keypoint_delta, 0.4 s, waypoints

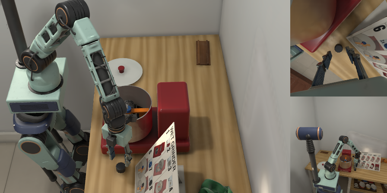R -140 1379 1046, -1 100 0, 87 0 -49, 58. Base. Camera 1453, -2 71 71, 100 3 0

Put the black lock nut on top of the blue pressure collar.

R499547500502501501502500501 B500500500
